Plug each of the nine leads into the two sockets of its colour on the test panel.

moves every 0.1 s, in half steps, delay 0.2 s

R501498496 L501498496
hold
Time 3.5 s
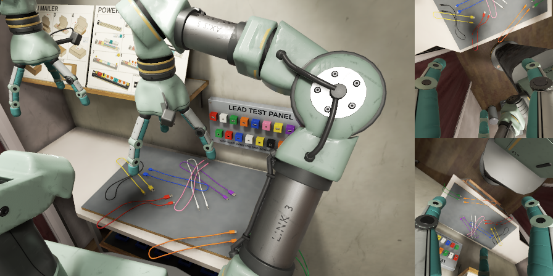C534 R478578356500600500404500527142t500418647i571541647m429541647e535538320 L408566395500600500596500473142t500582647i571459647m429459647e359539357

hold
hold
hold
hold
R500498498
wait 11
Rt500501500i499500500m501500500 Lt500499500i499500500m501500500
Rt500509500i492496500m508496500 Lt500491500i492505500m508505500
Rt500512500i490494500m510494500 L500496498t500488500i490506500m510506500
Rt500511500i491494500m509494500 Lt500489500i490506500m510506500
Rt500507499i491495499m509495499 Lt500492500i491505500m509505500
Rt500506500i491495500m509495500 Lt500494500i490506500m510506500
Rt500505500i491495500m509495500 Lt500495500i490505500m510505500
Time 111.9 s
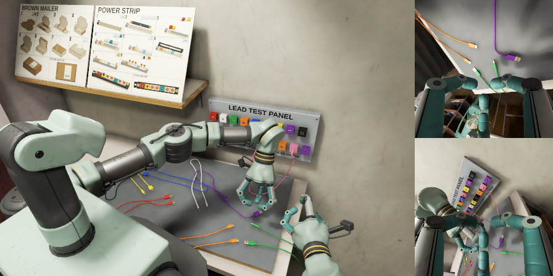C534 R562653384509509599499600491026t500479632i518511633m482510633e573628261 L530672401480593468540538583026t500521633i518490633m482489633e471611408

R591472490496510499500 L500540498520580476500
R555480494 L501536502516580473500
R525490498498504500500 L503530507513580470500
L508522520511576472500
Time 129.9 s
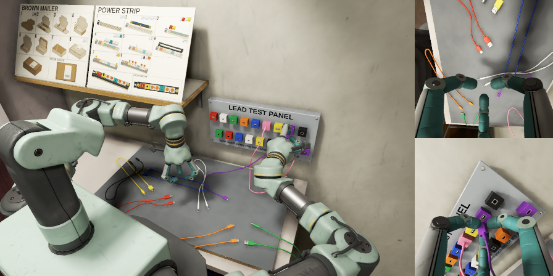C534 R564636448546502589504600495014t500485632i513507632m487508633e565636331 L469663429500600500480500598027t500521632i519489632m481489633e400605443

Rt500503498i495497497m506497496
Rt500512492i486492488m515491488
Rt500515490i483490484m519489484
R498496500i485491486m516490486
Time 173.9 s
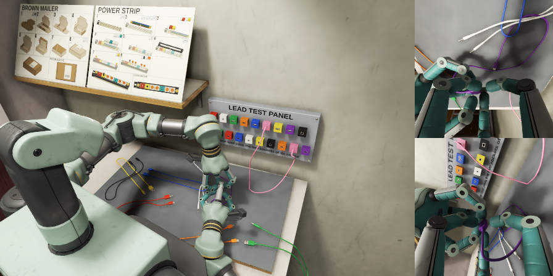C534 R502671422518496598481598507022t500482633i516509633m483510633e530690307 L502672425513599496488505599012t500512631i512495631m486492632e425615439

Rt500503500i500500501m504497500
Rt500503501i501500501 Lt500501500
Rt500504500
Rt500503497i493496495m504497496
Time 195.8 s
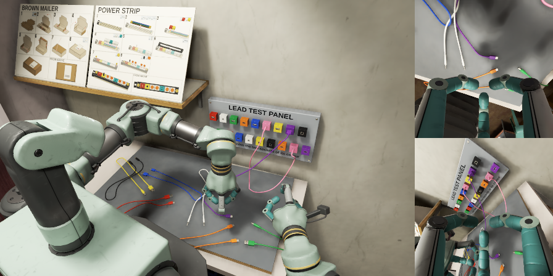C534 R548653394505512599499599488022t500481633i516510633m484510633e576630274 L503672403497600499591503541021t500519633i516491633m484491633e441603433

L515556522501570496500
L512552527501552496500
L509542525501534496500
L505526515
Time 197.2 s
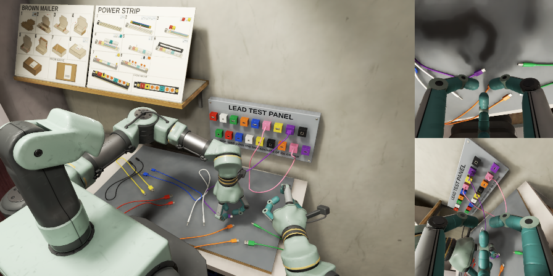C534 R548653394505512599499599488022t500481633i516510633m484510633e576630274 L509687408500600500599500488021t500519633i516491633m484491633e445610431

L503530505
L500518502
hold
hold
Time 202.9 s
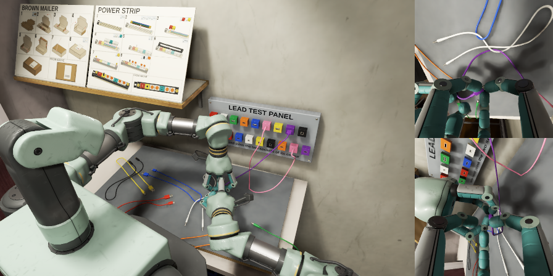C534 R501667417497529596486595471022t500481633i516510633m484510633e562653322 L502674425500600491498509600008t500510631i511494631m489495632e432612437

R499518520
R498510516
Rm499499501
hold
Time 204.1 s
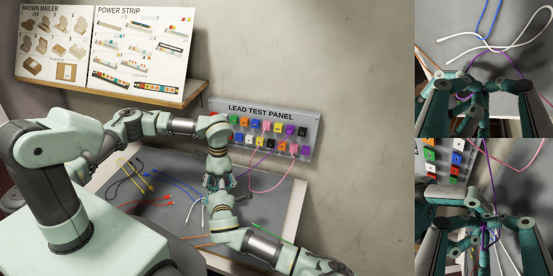C534 R502673423497531595485594469014t500485634i512508634m487509634e560654325 L502674425500600491498509600007t500510631i511495631m489494632e432612437

Rt500504499i499498499m504496498
Rt500505497i493495495m506494495 L498498500m509503493
R498496500t500508495i490493492m508492493
Rt500509493i488491490m510491490 Lt500499499
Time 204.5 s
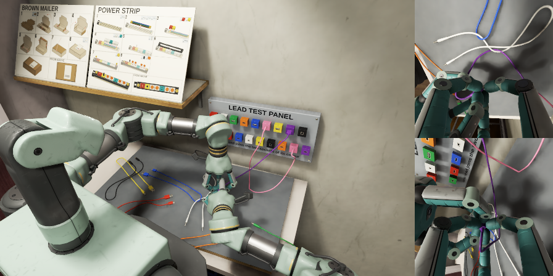C534 R502673423497531595485594469010t500487632i510507633m490508632e560654325 L502674425500600491498509600008t500510631i511495631m489494632e432612437

Rt500510493i487491489m510492491
Rt500511493i487490489m510491491 Li492499497
hold
Ri487491489m509491492 Lm510504493
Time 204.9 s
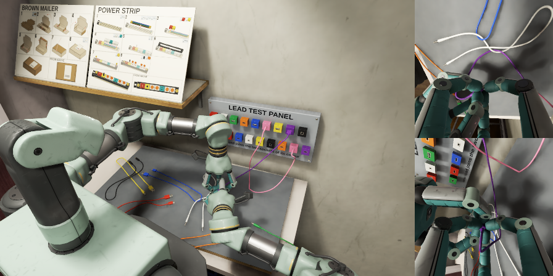C534 R502673423497531595485594469005t500488632i509507632m494506630e560654325 L502674425500600491498509600008t500510631i512495631m489494632e432612437

Ri486491488m509491491 Lm509503493
Rt500512492i485491488m510490491
Lm510502493
Ri486491489m509490491 Li492499498
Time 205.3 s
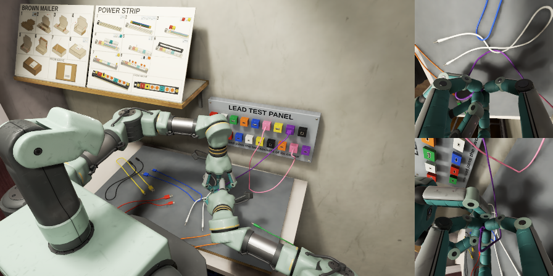C534 R502673423497531595485594469005t500488633i509506632m495507630e560654325 L502674425500600491498509600008t500510631i512495631m489495631e432612437

Rt500511493i487492490m508491492
Rt500509494i488493492m506491494
Rt500507496i491495494m503493496 Li491499497
hold
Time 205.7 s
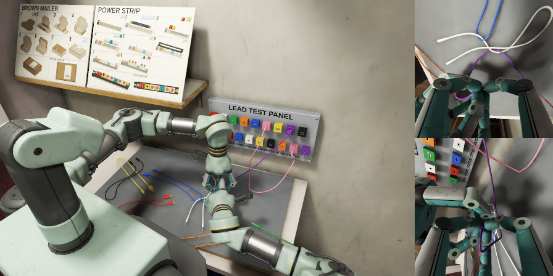C534 R502673423497531595485594469004t500489633i509505632m496507630e560654325 L502674425500600491498509600007t500510631i512494631m489495631e432612437

Rm503493497
Rt500506496i492496495m502494497
Rt500505497i493497496m501494498
Ri494497496m500495498 Lm509501495
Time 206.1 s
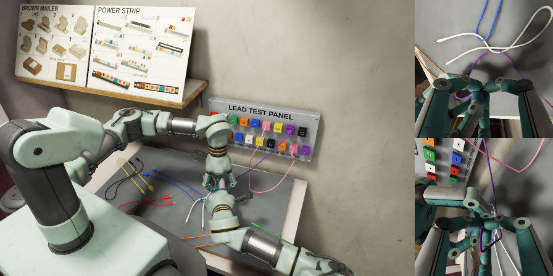C534 R502673423497531595485594469004t500489633i509505633m496507631e560654325 L502674425500600491498509600007t500510631i512494631m489495631e432612437

Rt500504498i495497497m500495499
Rm500496499 Li493501498m507501496
Li497500499m503500498
Rm500496499 Lt500501500i501500500m499500500
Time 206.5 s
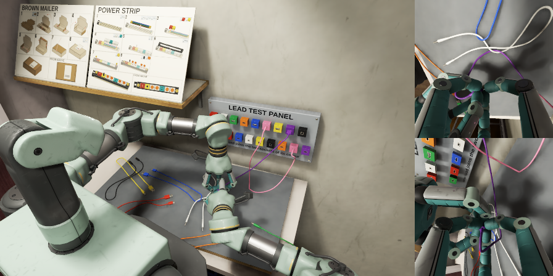C534 R502673423497531595485594469004t500489633i509505633m495507631e560654325 L502674425500600491498509600008t500510631i512494631m489495631e432612437

Rt500503498i496498497m499496499 Lt500502500i502499500m498499500
Lt500504500i503498500m497498500
Ri496498498 Lt500505500i503497500m496497500
Lt500506501i504495501
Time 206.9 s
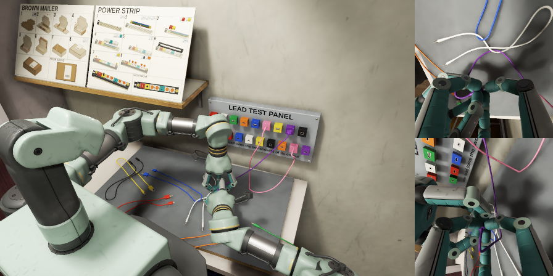C534 R502673423497531595485594469004t500489633i509505633m495507632e560654325 L502674425500600491498509600010t500511631i513495631m488495631e432612437

Li503495501m497497501
Lt500503501i503495502
L498494501i502495502
L497488505t500501501i502495503
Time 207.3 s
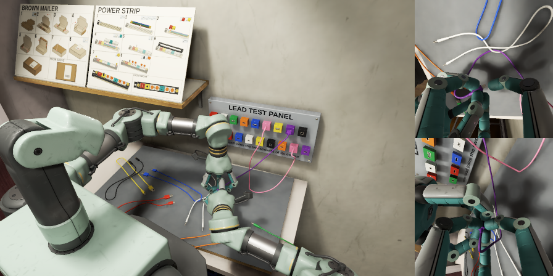C534 R502673423497531595485594469004t500489633i508505633m494507632e560654325 L502674425500600491498509600020t500518632i517492631m484492631e432612437

L492480515
L483474521504500499500i501497502
L459472525509500498500i499500500
L431472521515500499500i498503499
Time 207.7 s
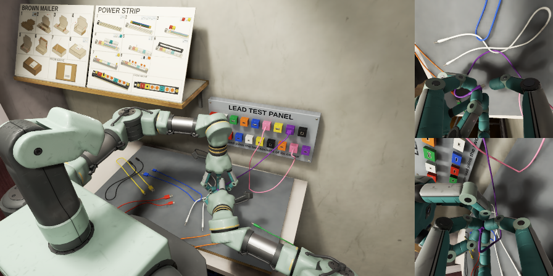C534 R502673423497531595485594469004t500488633i508505633m493507632e560654325 L502673426500600491498509600025t500519633i519488633m483491632e432611437

L406468505515500499500
L393462485512500501500m500499501
L398462470m505499499
R504498501 L418466465m506496500
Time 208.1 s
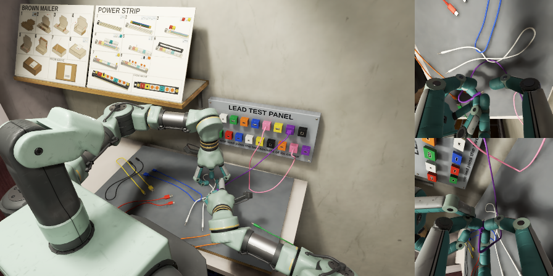C534 R501673423496531595485594469004t500488633i507505633m493506632e560654325 L494669430501600497498503600026t500519633i518489633m478492633e424607440

R509496498500500498500 L448476476m502499500
R521492497503502495500 L475486486500500500500
R546486494505504487500
R570480491508508481500
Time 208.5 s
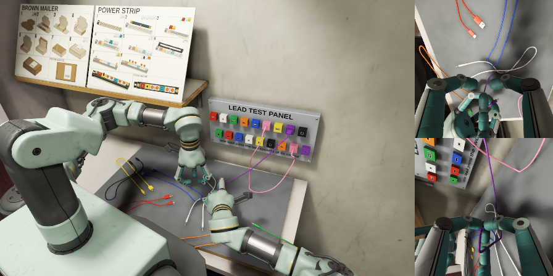C534 R502673423497531595485594469004t500489633i507505633m493507632e560654325 L480664425501600500498500600023t500519633i518490633m484490633e412604442

R595474489510510474500 L499498498
R611470489514514468500
R624468488512514464500
R628466489512516464500
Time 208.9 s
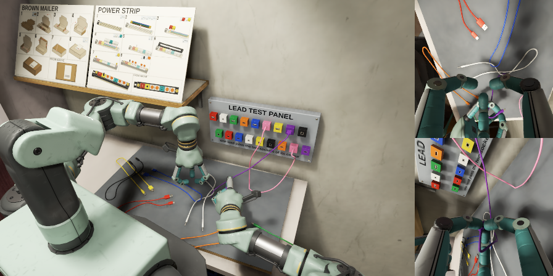C534 R512671422503528596492596473004t500489633i507505633m493507632e564651321 L479663425501600500498500600023t500519633i517490633m484490633e411604442

R628466489511516461500
R628466489511518461500e528460457
R628466489509520461500e525462461
R627464490507520461500
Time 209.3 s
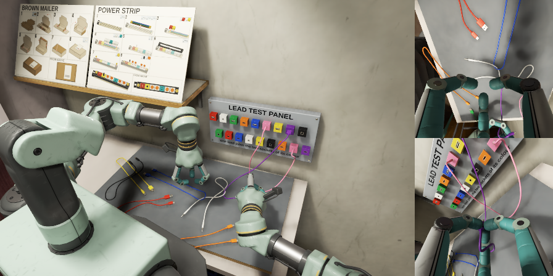C534 R532666421515519597509597479004t500489633i507505633m493507632e569646312 L479663425501600500498500600023t500519633i517490633m484490633e411604442

R625466494505520462500
R619468501504518464500i498498498
R607472518503516470500
R591476540503512478500
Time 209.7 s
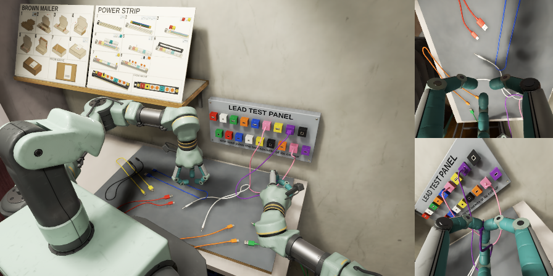C534 R550661420527511596526595482004t500489633i507505633m493507632e573640305 L479663425501600500498500600023t500519633i517490633m484490633e411604442

R574482562501508486500
R558486577
R542490575
R532492567
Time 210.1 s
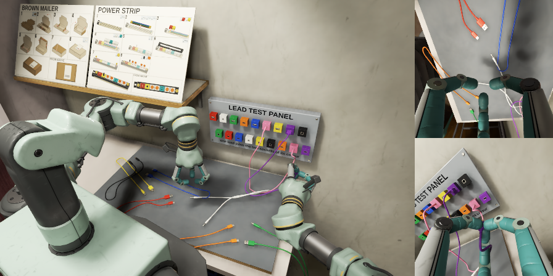C534 R568657423536504593539590481004t500489633i507504632m493507632e574637307 L479663425501600500498500600023t500519633i517490633m484490633e411604442

R520494546
R512496529
R505496513
hold
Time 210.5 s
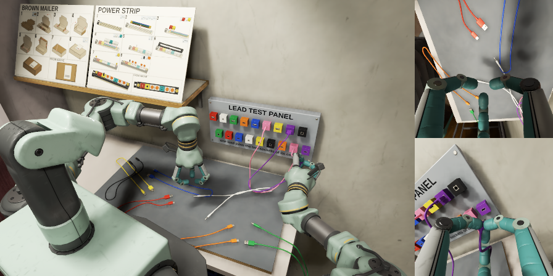C534 R576656436537504593541589480004t500489633i507504632m493507632e572636315 L479663425501600500498500600023t500519633i517490633m484490633e411604442

hold
hold
hold
hold
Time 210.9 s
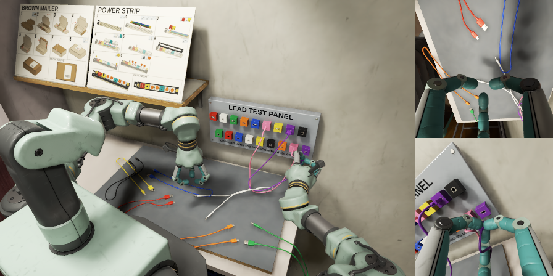C534 R576656438537504593540589480004t500489633i507504632m493507632e571635317 L479663425501600500498500600023t500519633i517490633m484490633e411604442

hold
hold
R499496498
hold
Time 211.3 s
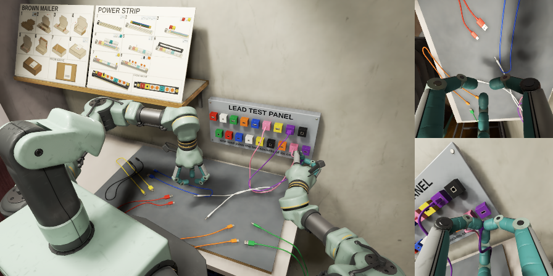C534 R576656438537504593540589480004t500489633i507504632m493507632e571635317 L479663425501600500498500600023t500519633i517490633m484490633e411604442

hold
hold
hold
hold
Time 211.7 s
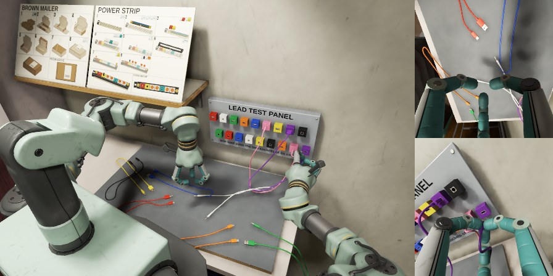C534 R577656438537504593540589480004t500489633i507504632m493507632e571635317 L479663425501600500498500600023t500519633i517490633m484490633e411604442

hold
hold
hold
hold
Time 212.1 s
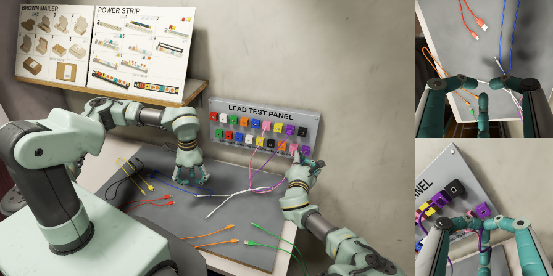C534 R577656438537504593540589480004t500489633i507504632m493507632e572635317 L479663425501600500498500600023t500519633i517490633m484490633e411604442

hold
hold
hold
hold
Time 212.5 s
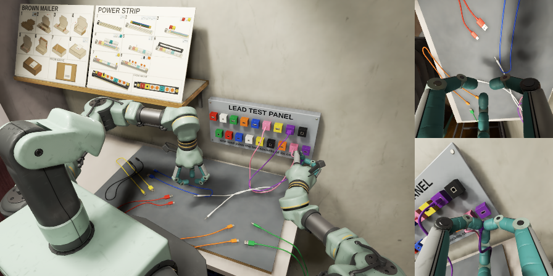C534 R577656438537504593540589480004t500489633i507504632m493507632e572635317 L479663425501600500498500600023t500519633i517490633m484490633e411604442

hold
hold
R501496504503498505500
R506496512506496510500
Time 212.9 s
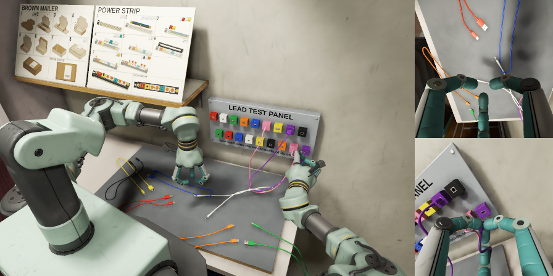C534 R577656438537504593540589480004t500489633i507504632m493507632e572635317 L479663425501600500498500600023t500519633i517490633m484490633e411604442

R512496521509492516500
R515496526510490519500
R515496526509492516500
R512496521506494512500
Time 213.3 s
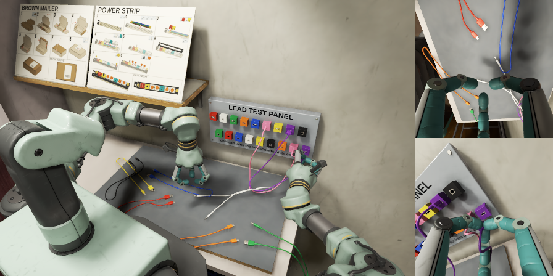C534 R577656439536503593537591483004t500489633i507504632m493507632e571636317 L479663425501600500498500600023t500519633i517490633m484490633e411604442

R509496516
R505496513
R504496511
R504496511
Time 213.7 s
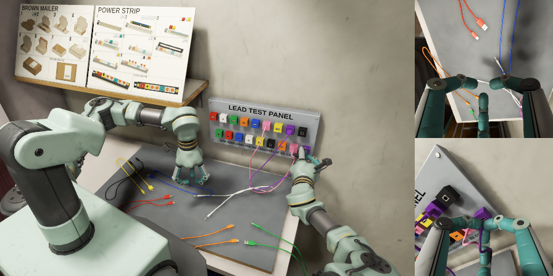C534 R580656443532502595530595488004t500489633i507504632m493507632e570637319 L479663425501600500498500600023t500519633i517490633m484490633e411604442

R504496509t500504498i497498498m503496498e494498515
Rt500505497i496498497m505495497e496494516
hold
hold
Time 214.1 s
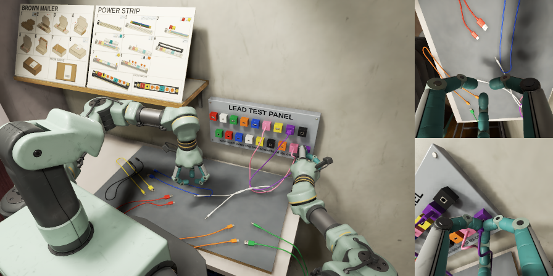C534 R580655445531502595530595488003t500489633i507503631m492507632e570637320 L479663425501600500498500600023t500519633i517490633m484490633e411604442

hold
hold
hold
hold
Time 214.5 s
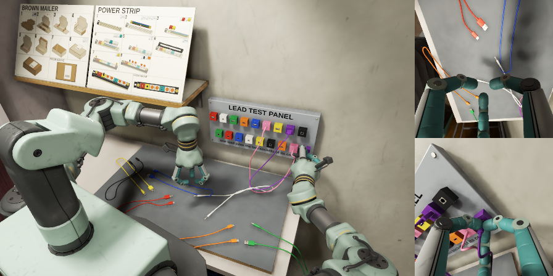C534 R581655445531502595530595488003t500489632i506503631m493507632e570636321 L479663425501600500498500600023t500519633i517490633m484490633e411604442

R498496501t500504498i497498498m503495497
Rt500502498i499500499m501496498
Rt500499500i503502501m497499500
R498496500t500497500i506504501m495500500
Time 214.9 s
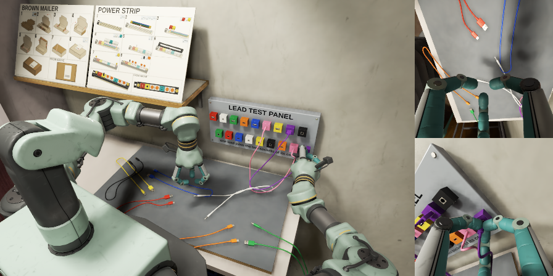C534 R581655445531502595530595488003t500489633i506503631m493507632e570636321 L479663425501600500498500600023t500519633i517490633m484490633e411604442

R495496495t500496501i506504502m494501501
R494496490
R489496485t500499500
R486496482
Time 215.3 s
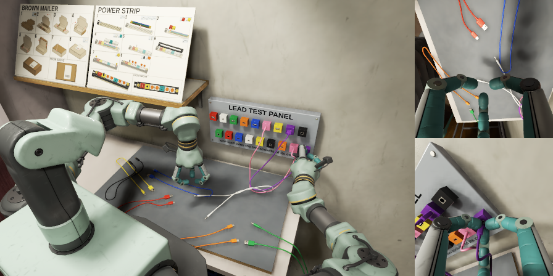C534 R580656445531502595530595488010t500486633i511506632m489507632e570636321 L479663425501600500498500600023t500519633i517490633m484490633e411604442

R483496484m500499500
R485496486
hold
Rm501500500
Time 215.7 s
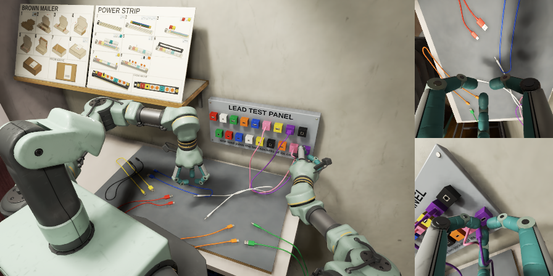C534 R579655443531502595530595488014t500485633i513507633m487508633e570636319 L479663425501600500498500600023t500519633i517490633m484490633e411604442

R497496497
Rt500504500i496498500m504498500
Rt500505500i496497500m501500500
Rt500505500i495497500
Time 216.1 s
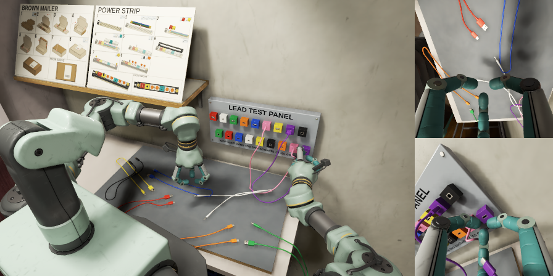C534 R578655442531502595530595488013t500485633i513507633m487507633e571636318 L479663425501600500498500600023t500519633i517490633m484490633e411604442

Rt500505500i495497500
Rt500505500i495497500
Rt500505500
R498496500t500502498i496498497m505497498
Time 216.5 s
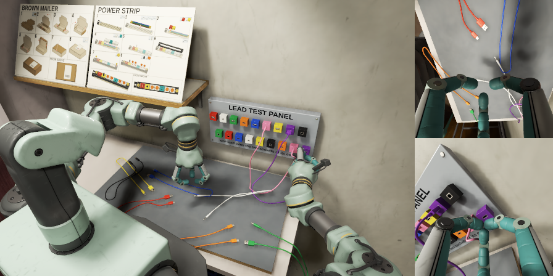C534 R578655442531502595530595488005t500491633i508504633m489507633e571636318 L479663425501600500498500600023t500519633i517490633m484490633e411604442

R500496502t500502497i496497496
R501496506t500502498m505497498
R503496513
R507496516
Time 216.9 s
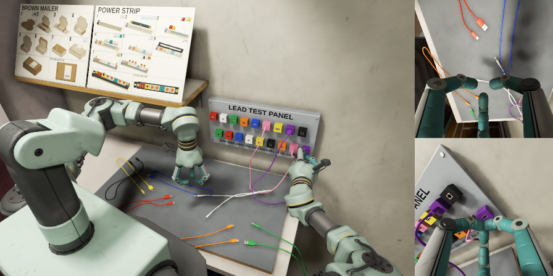C534 R578655442531502595530595488000t500493633i505504633m491505632e571636319 L479663425501600500498500600023t500519633i517490633m484490633e411604442

R507496516
R505496513
Rt500509494i488492490m510494492
Rt500516488i480487480m519489483
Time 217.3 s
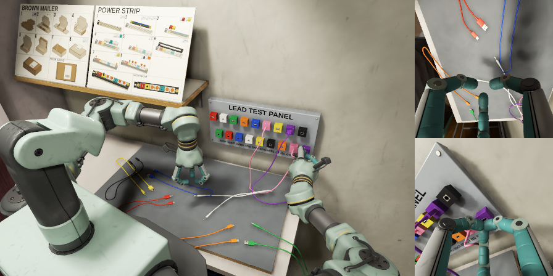C534 R579655444531502595530595488000t500493633i506504633m492505632e570636321 L479663425501600500498500600023t500519633i517490633m484490633e411604442

Rt500519484i476485473m522487477
hold
hold
R499498496
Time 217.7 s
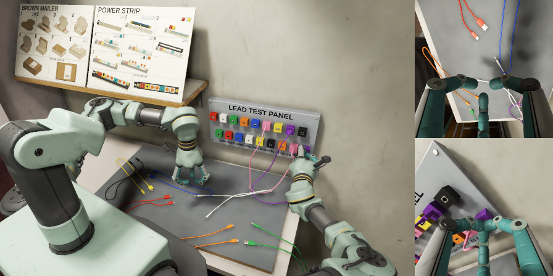C534 R579655446531502595530595488000t500495632i505504632m493504632e569636322 L479663425501600500498500600023t500519633i517490633m484490633e411604442

R498498491
R496498483
R494498474
R488498464
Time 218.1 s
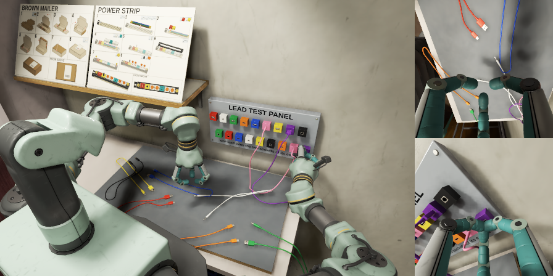C534 R580655446531502595530595488000t500495632i505504632m493504632e570636321 L479663425501600500498500600023t500519633i517490633m484490633e411604442

R484498461
R484498463
R486498470t500516486i478487477m520489479
R490496481t500512490i482489483m516491485
